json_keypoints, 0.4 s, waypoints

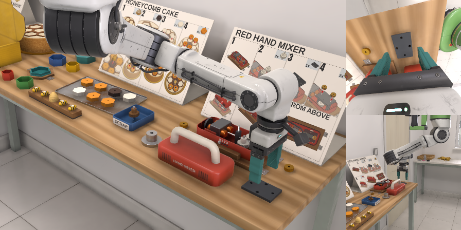R 705 -196 64, 0 0 -100, -100 -2 0, 74. Base. Camera -162 -635 722, 67 57 -48, 66 -75 3
{"arm": {"points": [705.3, -195.5, 183.6, 752.3, -194.7, 63.6, 658.6, -196.5, 63.5]}, "base": [0.0, 0.0, 0.000]}

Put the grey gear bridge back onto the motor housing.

{"arm": {"points": [706.7, -197.3, 132.1, 753.8, -196.8, 12.2, 660.0, -198.5, 12.0]}}
